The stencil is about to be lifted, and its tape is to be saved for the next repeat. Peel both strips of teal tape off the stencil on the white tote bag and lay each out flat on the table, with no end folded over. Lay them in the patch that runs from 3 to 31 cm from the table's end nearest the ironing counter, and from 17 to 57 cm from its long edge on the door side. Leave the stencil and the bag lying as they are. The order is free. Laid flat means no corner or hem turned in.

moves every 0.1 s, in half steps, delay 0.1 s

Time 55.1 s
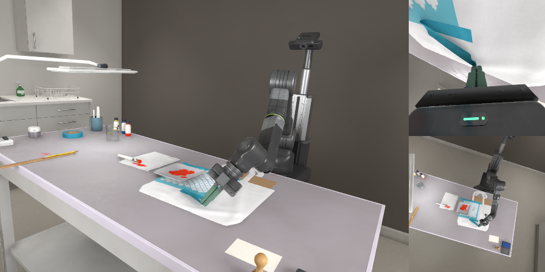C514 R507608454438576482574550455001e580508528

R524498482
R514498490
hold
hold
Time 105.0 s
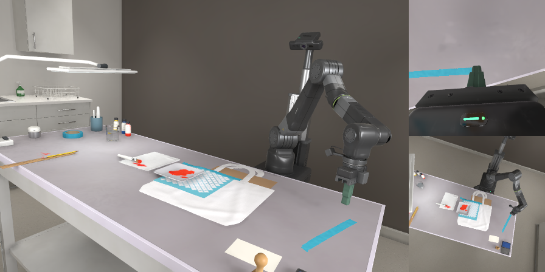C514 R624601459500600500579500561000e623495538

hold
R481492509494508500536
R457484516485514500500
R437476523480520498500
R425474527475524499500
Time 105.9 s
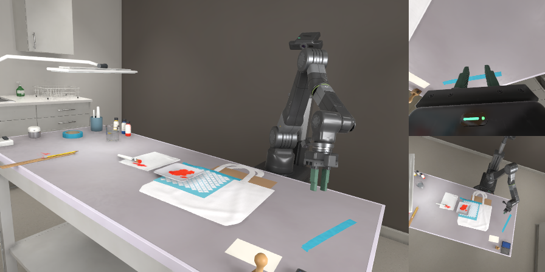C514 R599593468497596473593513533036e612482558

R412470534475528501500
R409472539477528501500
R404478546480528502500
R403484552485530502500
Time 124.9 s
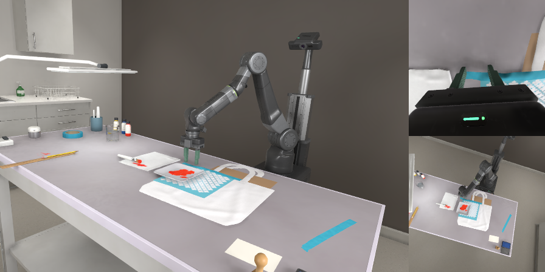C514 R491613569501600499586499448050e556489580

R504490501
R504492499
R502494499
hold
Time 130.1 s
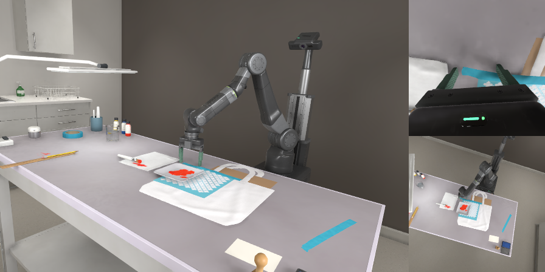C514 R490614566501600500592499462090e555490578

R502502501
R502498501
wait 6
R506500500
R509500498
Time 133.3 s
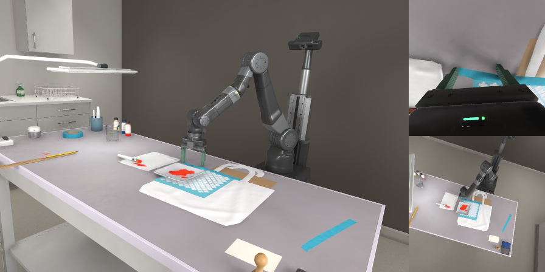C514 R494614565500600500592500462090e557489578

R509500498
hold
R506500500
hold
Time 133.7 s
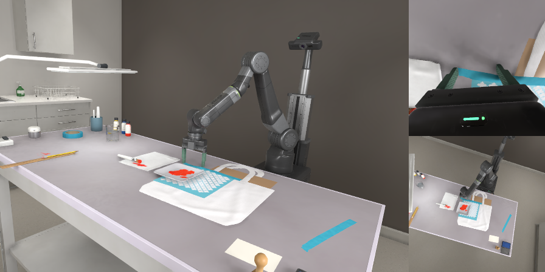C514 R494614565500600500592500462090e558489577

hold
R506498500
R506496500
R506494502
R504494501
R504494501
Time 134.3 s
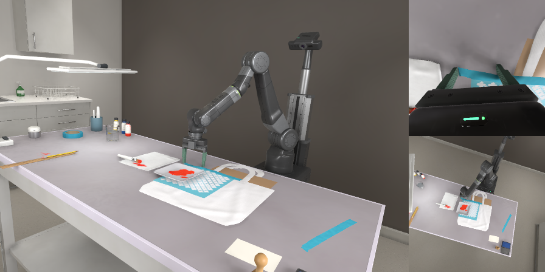C514 R495613565500600500592500462090e558488578

R504494501
hold
hold
R502498501
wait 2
R502496501
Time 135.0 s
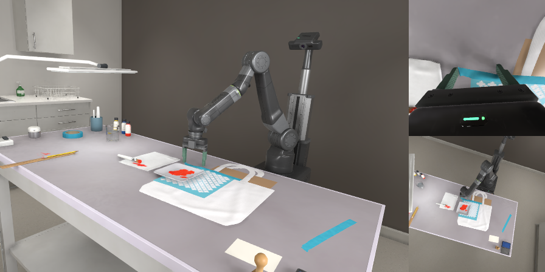C514 R495613565501600500592499462090e559488578

R502494501
R502492501
R502492501
hold
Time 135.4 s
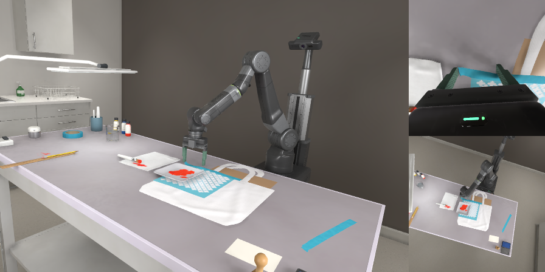C514 R495611565501600500592499462090e559488578

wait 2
R499498502
R497498503
R495498503
R495498503
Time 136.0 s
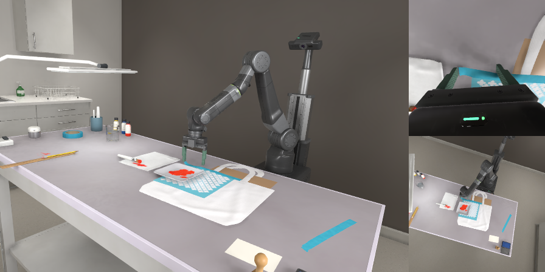C514 R494611565501600500592499462090e559488578

R497498503
R497498503
hold
hold
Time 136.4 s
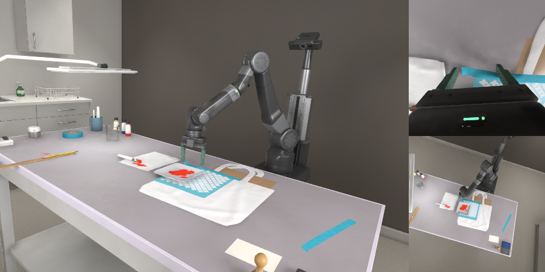C514 R493611566500600500592499462090e558488579

hold
R490494499498502493460
R478488497496506486460
R473490500496506486460
R477494506497502491500
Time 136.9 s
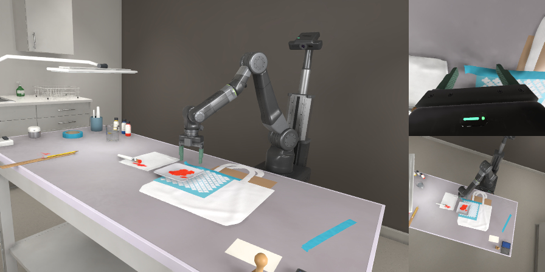C514 R489610565507600498591493459090e554491579

R482496511497500497460
R484498512500500500460
R486500510500500500468
R489504507
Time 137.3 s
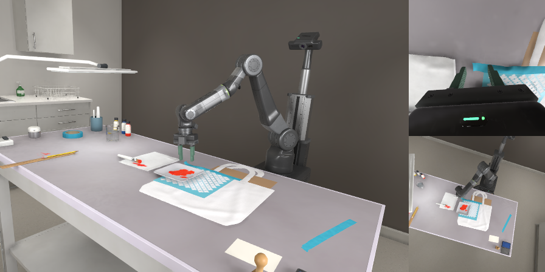C514 R485610567510599496591490459050e550493580

R496504505
R501502502
R502500501
hold
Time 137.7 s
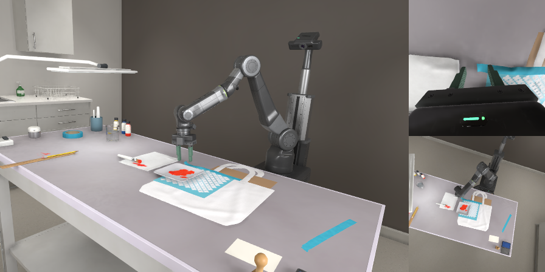C514 R484611568510599496591489459033e549493580

hold
hold
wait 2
R504504501
R503512503499502502500
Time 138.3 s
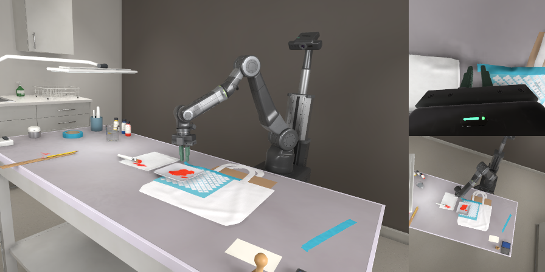C514 R484611568510599496591489459018e549493580

R504512501
R506508500
R509504497
R511500497
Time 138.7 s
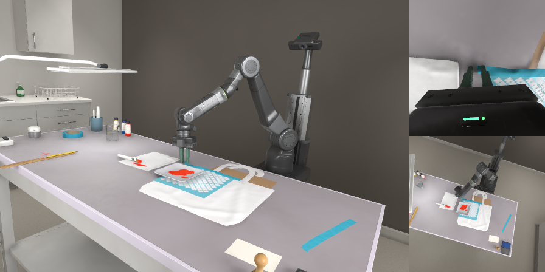C514 R484613568509600496590490458018e549494580

R511496497
R509492497
R509490497
R509490498
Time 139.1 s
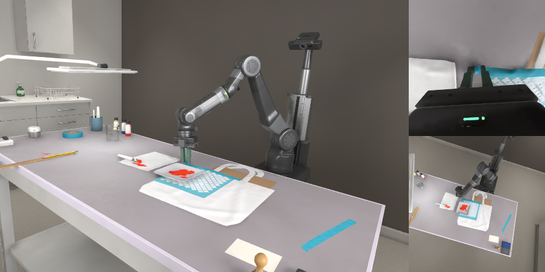C514 R486613568509600496590490458018e550493579

R509490498
R509492498
R509494497
R509494497
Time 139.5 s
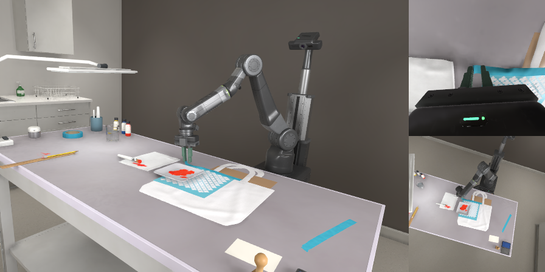C514 R487611567509599496590490458018e552492579

hold
hold
hold
R499502502501502502500
R498506501503502505500
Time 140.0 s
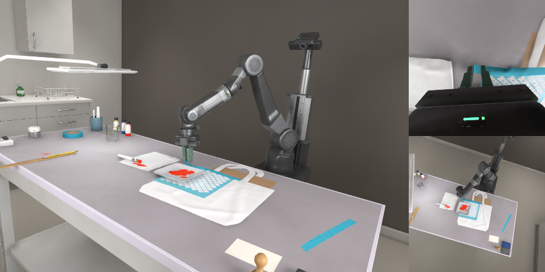C514 R488611567509600496590490458018e552492579

R498508499505502506500
R498506499505502506500
hold
R502500501499500502500
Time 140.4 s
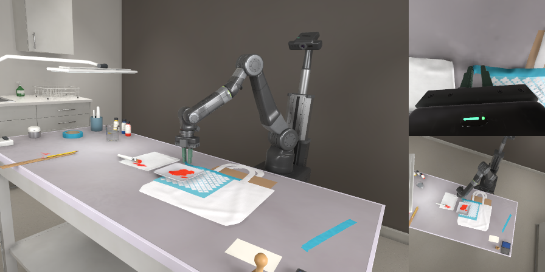C514 R486612567505600499590495457018e552492578

hold
hold
R502498499500500500482
hold
hold
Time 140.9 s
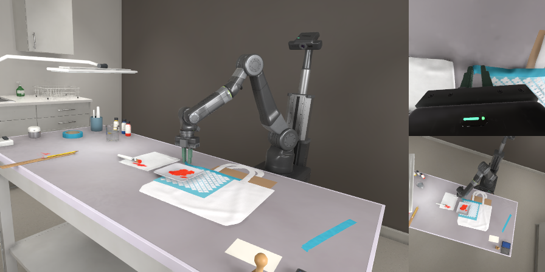C514 R486612567505600498590495457018e552492578

hold
hold
hold
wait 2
R506496500499500502500
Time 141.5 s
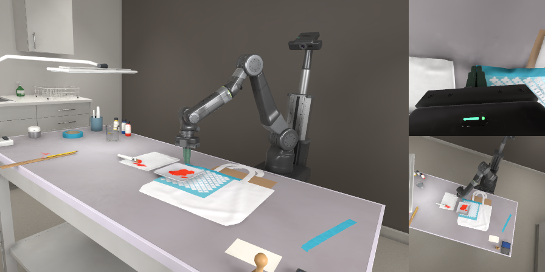C514 R486612567505600498590495457001e552492578

R506494500499500504500
R509492498498500506500
R509494498498500506500
R509494498498500506500
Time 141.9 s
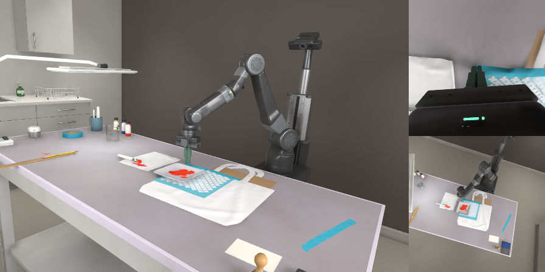C514 R487611566501600497590498457001e554490579

R509494498500500506500
R509492498500500506500
R509492498500500506500
R509494498500498506500
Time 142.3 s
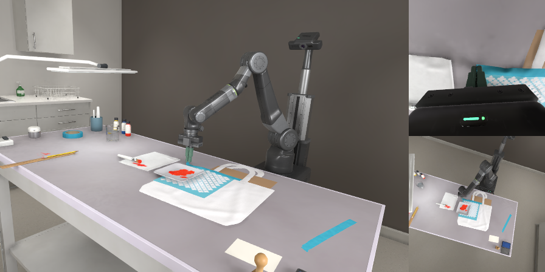C514 R488610566497600497590502457001e557488579

R509496497500498506500
R509496497500500508500
R509494497500500508500
R509494497500498508500
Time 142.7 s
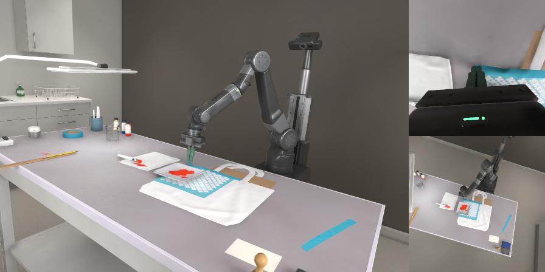C514 R490610565491600497590507457001e561487579

R509496497500498508500
R509494497498500508500
R509494497498500506500
R509496497500498506500
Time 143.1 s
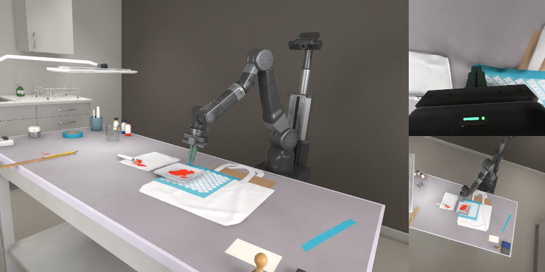C514 R492609564486599496590511458001e564485580

R509496497500498508500
R511496497500498508500
R512496495500498508500
R512498495502498509500
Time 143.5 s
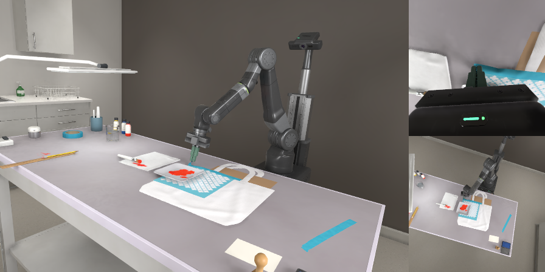C514 R493608563481598496590516459001e567484580

R514500496502498509500
R514500496500498508500
R511498497500498508500
R511498497500498508500
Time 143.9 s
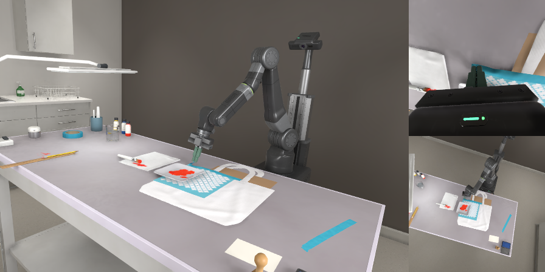C514 R496608562475597496589522461001e570483580

R514500496500498506500
R514500496500498506500
R511500497500498508500
R511498497502498509500
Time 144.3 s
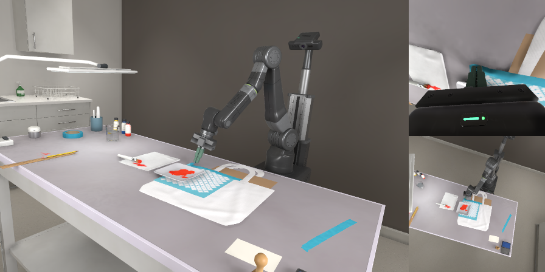C514 R498609561470595496589526462001e572482579

R514498496502498509500
R516500496500498508500
R516500496500498508500
R516500496500498508500
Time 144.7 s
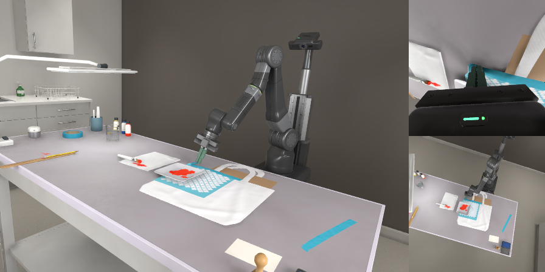C514 R500609560464593496587532463001e574481579

R518500495500498508500
R520502496498498508500
R521502494498496508500
R520500496500496508500
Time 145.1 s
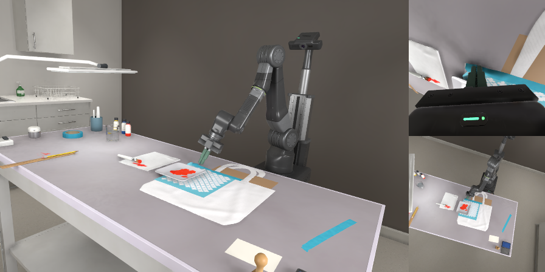C514 R504609559459591495586537465001e576480580

R521500494500498508500
R519500493498498508500
R521502492498498506500
R523502492498498506500
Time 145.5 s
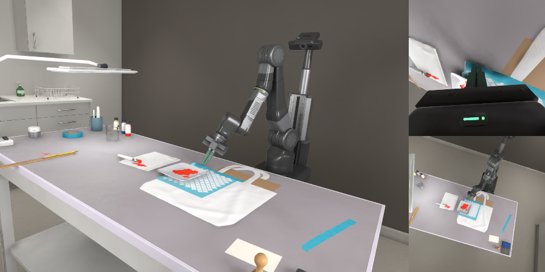C514 R508609557454589494584542466001e576480581

R524500491498496506500
R524500491
R522500490497498503500
R522500490
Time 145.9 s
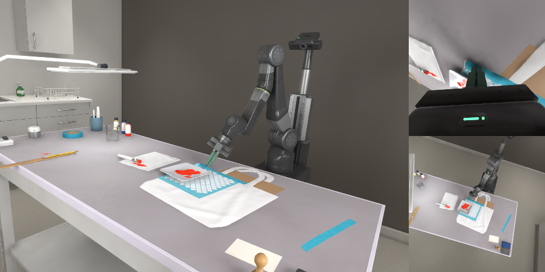C514 R512610555451587493583544467001e576479583

R524500491499498504500
R524500489
R522500490499498502500
R522498490497498503500
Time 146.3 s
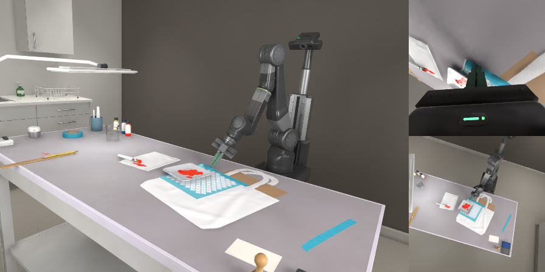C514 R517610553449586492583546468001e578479583

R519498491
R514500496499500502500
hold
hold
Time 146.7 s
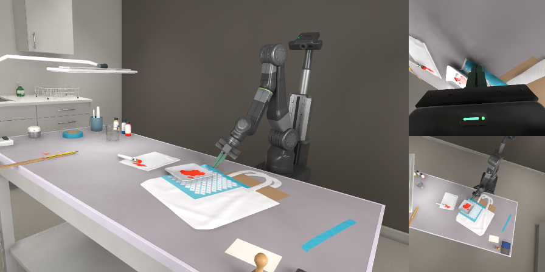C514 R519610552448585491582547467001e579479584

hold
hold
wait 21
R498498501501502498500
R494496505502504494500
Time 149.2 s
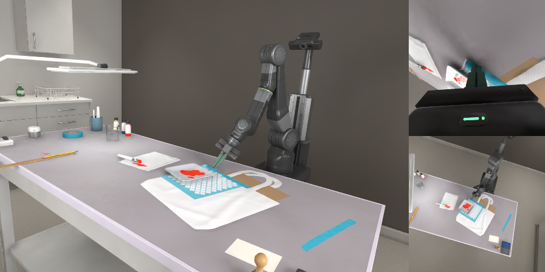C514 R519610552448585491582547467001e579479583

R494496506500504494500
R496498507500504494500
R493498508502504494500
R494496506502506494500
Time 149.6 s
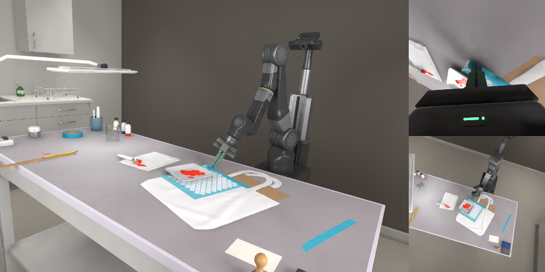C514 R517609553453588493584542465001e580478582

R493496508502506494500
R494496506502506494500
R494496506500506494500
R496498507500504494500
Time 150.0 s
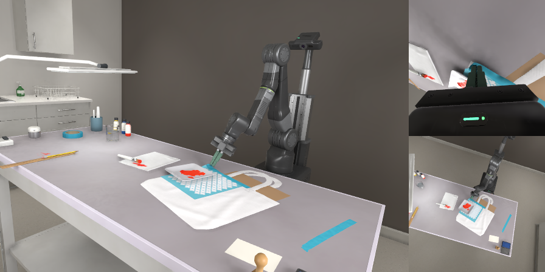C514 R516609554456590495584539462001e581478581

R493498508502504494500
R493498508502506494500
R494498506502506494500
R494498506500506494500
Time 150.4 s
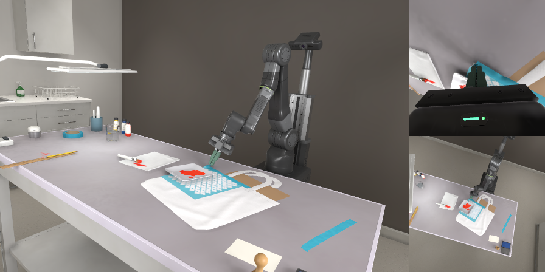C514 R515609556460592496584535459001e582478580

R493498508500506494500
R493500508500506492500
R493500508500506492500
R493500508502506492500
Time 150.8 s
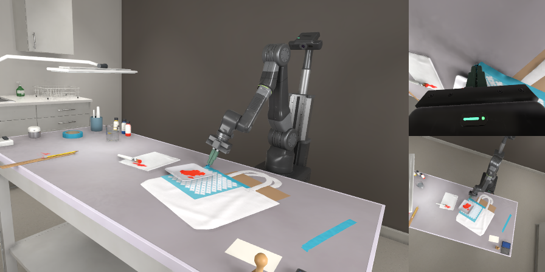C514 R513609558466594498584530455001e581479580

R493500508502504492500
R493500508500504492500
R493498508500506492500
R493498508500506492500
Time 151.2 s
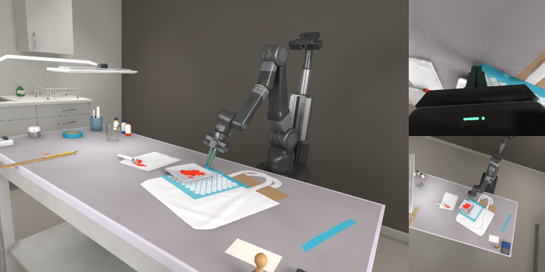C514 R511609559471596500584525452001e579479580

R493500508500506492500
R493500508500506494500
R493498508500506494500
R494498506500504492500
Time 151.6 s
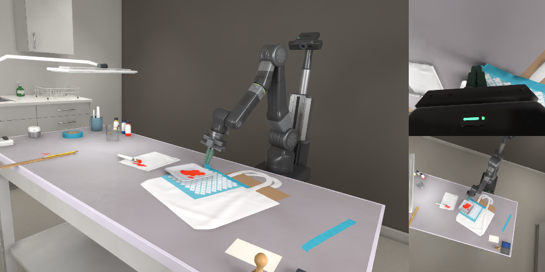C514 R509609561477597501583520449001e577480580

R494500506498504491500
R493502504498504491500
R492500506498504493500
R493500504498504493500
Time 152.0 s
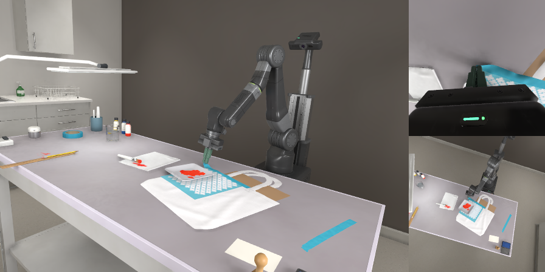C514 R508609562483599500583514446001e574481580

R493500504498504493500
R492500506498504493500
R494500506498502493500
R493500504498502493500
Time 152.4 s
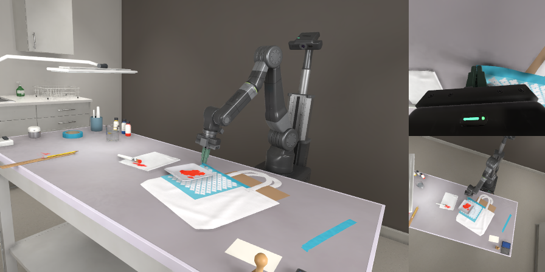C514 R506609563488599499582510444001e572481580

R492500506498504493500
R492500506498504493500
R494500506500502494500
R493500504500502494500
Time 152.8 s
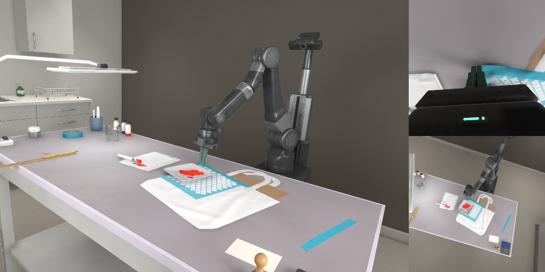C514 R504610564494600497581504442001e569483580

R490502505498502493500
R486500504497502495500
R484500506497500495500
R484500504497498495500
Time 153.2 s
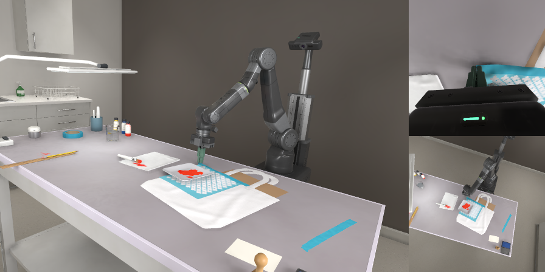C514 R501610565498600496581499441001e565484580

R484502504499496496500
R484500504499496498500
R484500504499498498500
R484498504499498496500
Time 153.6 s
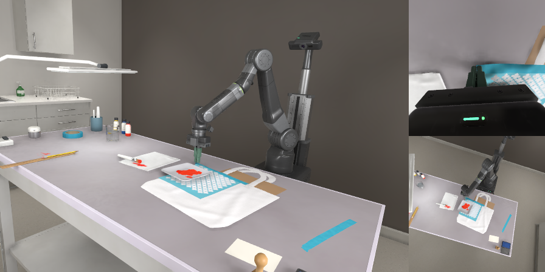C514 R498610566501600494582496443001e561486581

R485500502499498496500
R485500502499496498500
R491500502
hold
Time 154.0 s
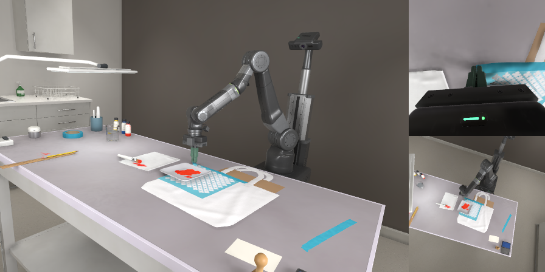C514 R495611566504600494583493445001e558488580

hold
hold
R503494505
R506492508501502502500
R509492511501502504500
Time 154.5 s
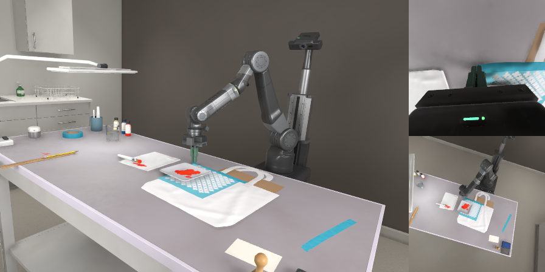C514 R495610566504600494583493445001e559487581

R509492511503500505500
R510490509503500505500
R510490509
R510492509501500502500
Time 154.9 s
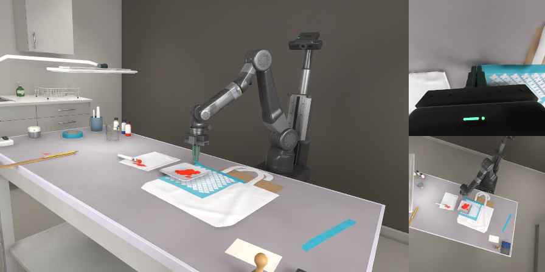C514 R497609568501600495583496444001e562485582

R508492509501500502500
R508492507
R510492507501500502500
R511492505
